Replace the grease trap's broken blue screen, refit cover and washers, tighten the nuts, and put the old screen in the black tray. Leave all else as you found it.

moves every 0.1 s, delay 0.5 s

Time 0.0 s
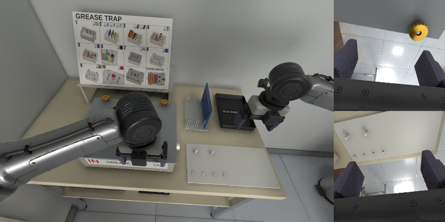C547 R580598328500600500600500496094e654562295 L492600297500600500600500496094e421565257

hold
R500497500 L500497500
R500490500e500491500 L500490500e500491500
R500482500e500482500 L500482500e500482500
R499476501e500477500 L500477500e500477500
R500476500e500477500 L500476500e500478500
R500478500e500478500 L500478500e500478500
R500484500e500482500 L500484500e500480499
Re501491500
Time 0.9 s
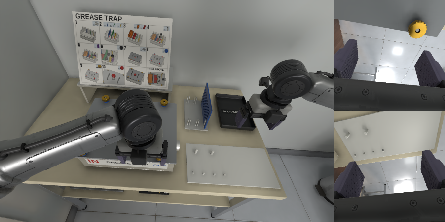C547 R580595328500600500600500496094e654560295 L492597297500600500600500496094e421563257

hold
hold
hold
hold
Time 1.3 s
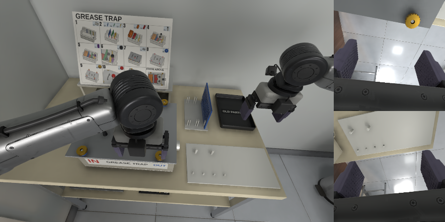C547 R580585328500600500600500496094e653550295 L492587297500600500600500496094e421554257

B501500501
B509500509
B524500524
B539500539
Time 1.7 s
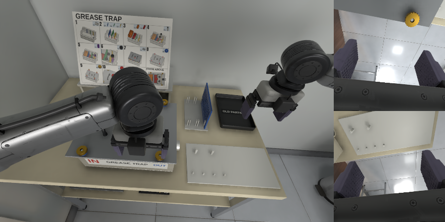C547 R580584328500600500600500496094e654548295 L492586297500600500600500496094e421551257

B549498549
B552496552
B547495547
B534495535
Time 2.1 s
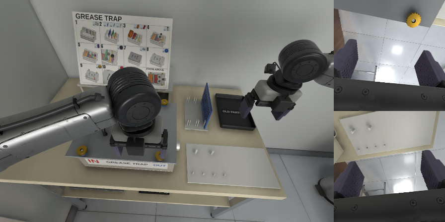C547 R578585330500600500600500498094e653548297 L490587297500600500600500498094e421551257

B518497519
hold
hold
hold
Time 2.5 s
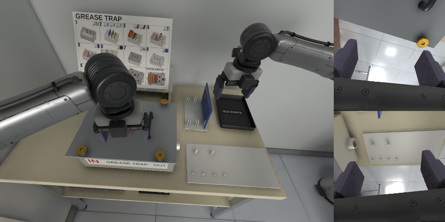C547 R560584353500600500599500512094e640548327 L478586308500600500599500512094e415551257

hold
hold
hold
R499500498500500500460 L500500501500501500460
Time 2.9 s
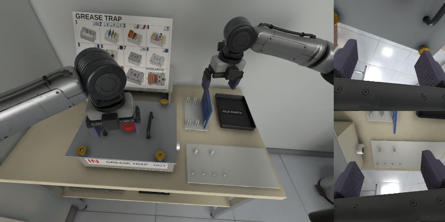C547 R553584359500600500599500517094e633548343 L474586310500600500599500517094e413551257

R493501493500499500460 L496501507500505500460
R486503484500497500460 L491502515500510500460
R474505471500493500460 L484504527500522500460
R465507460500490500465 L478505538500534500466
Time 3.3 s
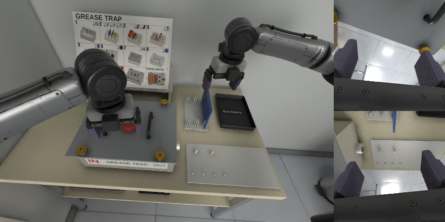C547 R554584359500600500599500517094e633548342 L474586310500600500599500517094e413551257

R460507455500488500500 L475505544500543500500
R460507455500488500500 L474506545500548500500
R460508455500487500500 L475506545501551500500e508500521
R461508455499486500500e457501495 L475506544501551500500
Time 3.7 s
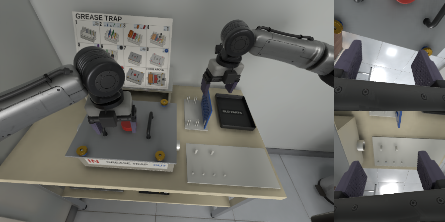C547 R549585354500600500598500520079e631549342 L472587315500600500600500505077e414552258

R460507455499486500500 L474505545501551501500
R460507455500487500500 L475506545501550501500
R461507456500488501500 L476505543501544500500e515498528
R464507458500489501500 L478505539500536500500e516497527
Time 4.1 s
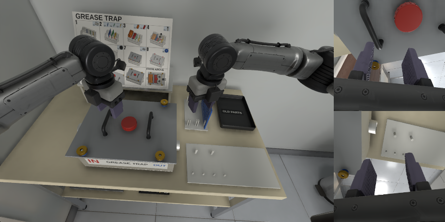C547 R532588336500600501593500537049e615551343 L462589333501600499583499444047e416554265

R471505467500492500500 L483504531501526500500e513497521
R481504478500496500500 L489504520501516501500
R491502489499498500500 L494501511501508501500
hold
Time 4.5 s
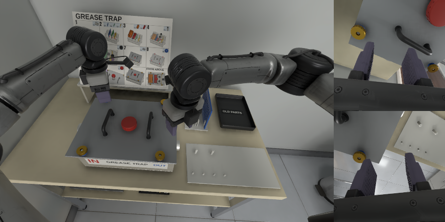C547 R514591316501600500584499555049e595551340 L452592353500600499524499403047e422555275

R500500500
hold
hold
hold
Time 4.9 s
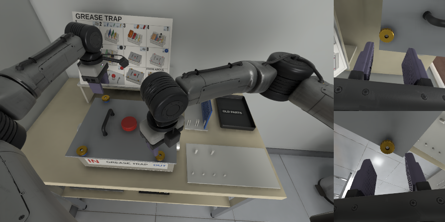C547 R503593304500600500578500563049e579552334 L445594364500600499491499400047e427554284

R500503500500508500500 L500503500500507500500
R500506500501517500500 L500507500500517500500
R500510500501530500500 L501510500500530500500
R500512500500542500500 L501512500500542500500
R500513500500549500500 L501513500500549500500
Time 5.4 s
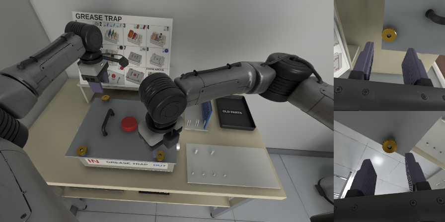C547 R503593304500600500577500563049e579552334 L445593364500600500490500401047e428554285

R500513500500551500500 L500513500500551500500
R500513499500551500500 L500513501500551500500e500501499
R500513500500549500500 L500514500500548500500
R500514500500540500500 L500514500500539500500
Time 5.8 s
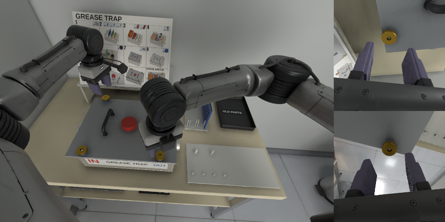C547 R503597304500600500594500535049e579554334 L445596365500600500458500409047e428555285

R500515500500529500500 L500515500500528500500
R500516500500516500500 L501516500500515500500
R500514500 L500515500
R500509500 L500509500
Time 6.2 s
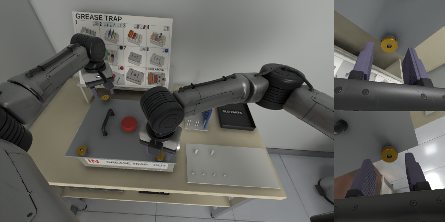C547 R503602304500600500592500461049e579560333 L445602365500600500408500462047e428557285

hold
hold
hold
R501499500501500500488 L499499500500500500489
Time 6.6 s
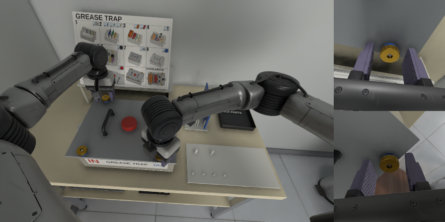C547 R503609304500600500572499431049e579565333 L446609365500600500400500496047e428559285

R501499501501500501460 L499499500500500500460
R500500501500500500460 L500499500500500500460
R500500500500500500460 L500499500500500500460
R500500499500500500460 L500499500500500500467
R500500500500500500467
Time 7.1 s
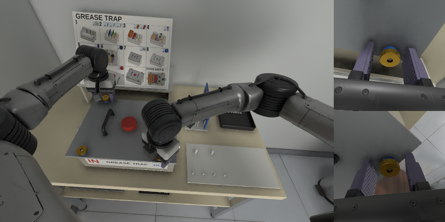C547 R503610304500600500573500431049e579566332 L446610365500600500400500495047e428560285

hold
R500500500500496500500 L500500500500496500500
R500500500500476500500e500493501 L500500500500476500500
R500500500500454500500 L500500500500454500500
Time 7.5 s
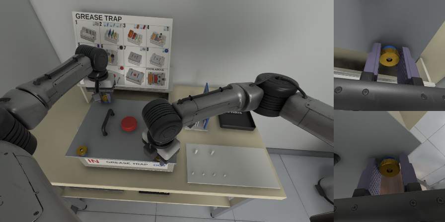C547 R503610304500600500573500431029e579566332 L445610365500600500400500495028e428560285

R500500500500444500500 L500499500500444500500
R500500500500442500500 L500499500500442500500
R500500500500441500500e499490501 L500499500500441500500e499500498
R500500500500442500500 L500499500500442500500
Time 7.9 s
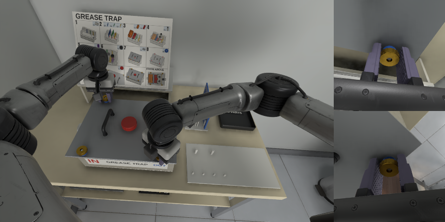C547 R503610304500600500577500436028e580566333 L445610365500600500401500490028e428560285

R500500500500441500500 L500499500500441500500
R500500500500442500500 L500499500500442500500
R500500500500442500500 L500499500500442500500e500500500
R500500500500441500500 L500499500500441500500
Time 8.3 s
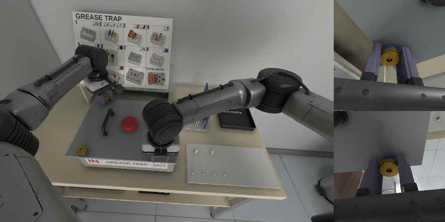C547 R503610304500600500599500512028e579563333 L445610365500600500440500420028e429561285

R500500500500441500500e500491501 L500499500500441500500
R500500500500442500500 L500499500500442500500
R500500500500442500500 L500500500500442500500
R500500500500442500500 L500499500500442500500e500500500
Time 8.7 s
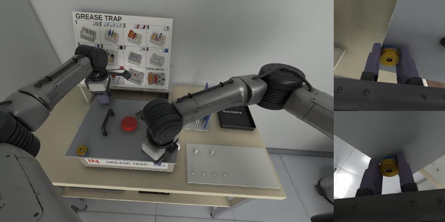C547 R503610304500600500555500583028e579560333 L445610365500600500522500402028e429562285

R500500500500441501500 L500499500500442500500
R500500500500442501500 L500499500500442500500
R500500500501442500500 L500499500500441500500
R500500500501441500500e499493500 L500499500500441500500e500501500
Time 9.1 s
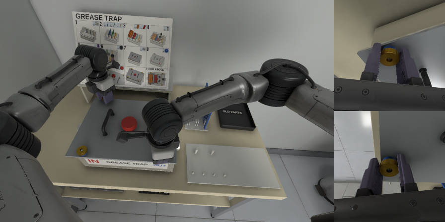C547 R503610304500600500472500596028e579557334 L445610365500600500588500453028e429563285

R500500500500441501500 L500499500500442500500
R500500500500442500500 L500499500500442500500
R500500500500442500500 L500499500500442500500
R500500500500442500500e500495500 L500499500500442500500e500501499
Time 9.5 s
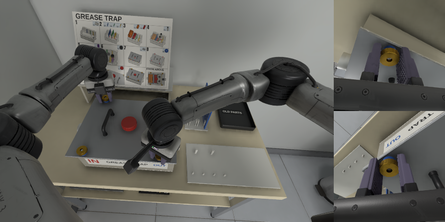C547 R503610304500600500409500541028e579556334 L445610365500600500593500537028e429564284

R500500500500441500500 L500499500500441500500
R500500500500441500500 L500499500500441500500
R500500500500442500500 L500499500500442500500
R500500500500446500510e500496500 L500499500500446500510e501502501
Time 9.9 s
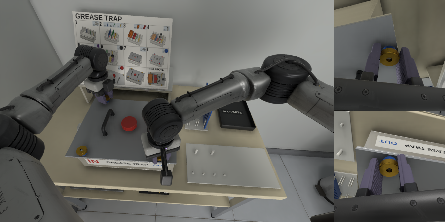C547 R503610304500600500410500457028e578554334 L445610365500600500532500595028e429565284

R500500500500466500509 L500499500500465500508
R500500500500487500500
hold
R500500500500504500500 L500501500500504500500
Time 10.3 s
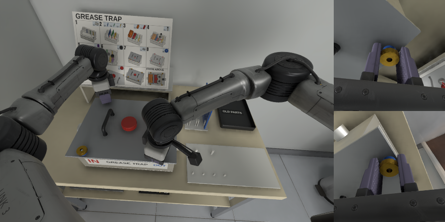C547 R503610304500600500474500403028e578552334 L445610365500600500449500586028e430567284

R500500500500524500500 L500501500500524500500
R500500500500546500500 L500500500500546500500
R500500501500557500500 L500500500500557500500e498494499
R500500501500559500500 L500500500500559500500
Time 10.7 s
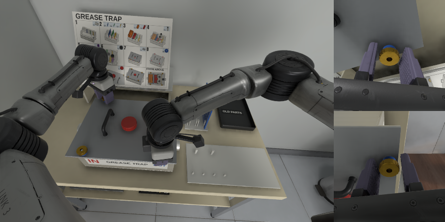C547 R503610304500600500515500401037e578551334 L445609365500600500418500558036e430567284

R500500500500559500500e500500500 L499500500500559500500
R500500499500559500500 L500500500500559500500
R500500500500559500500 L500500500500559500500
R500500500500559500500 L500500500500559500500
